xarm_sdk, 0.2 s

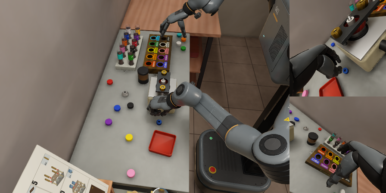R 489 -261 996, 0 0 -100, 100 -1 0, 96, tips 17 -13 122, 29 106 123, 6 107 125, -18 107 121. L 508 163 875, 0 0 -100, -97 26 0, 12, tips 18 -36 121, 25 -64 123, 6 -65 123, -13 -40 64. Base. Camera 472 717 1642, 12 -64 -76, -99 -16 -2
right.set_servo_cartesian([489.2, -260.6, 996.1, 179.7, -0.1, 89.5])
right.set_gripper_position(850)
right.move_thumb(16.9, -12.7, 121.9)
right.move_index(29.1, 106.0, 123.5)
right.move_middle(5.6, 107.0, 124.6)
right.move_ring(-18.0, 106.8, 121.1)
left.set_servo_cartesian([508.1, 162.6, 875.2, 179.9, -0.2, -104.9])
left.set_gripper_position(102)
left.move_thumb(17.8, -36.5, 120.8)
left.move_index(25.1, -64.1, 123.2)
left.move_middle(5.6, -64.9, 122.7)
left.move_ring(-13.2, -40.4, 63.7)
base.move(0.0, 0.0, 0.0)

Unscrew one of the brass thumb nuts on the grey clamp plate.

right.set_servo_cartesian([489.7, -260.5, 996.3, 179.7, -0.1, 89.5])
left.set_servo_cartesian([508.5, 156.8, 926.1, 179.4, -0.1, -108.9])
left.set_gripper_position(267)
left.move_thumb(16.4, -23.4, 123.5)
left.move_index(25.5, -70.5, 124.3)
left.move_middle(5.6, -69.9, 124.8)
left.move_ring(-13.2, -40.5, 67.0)
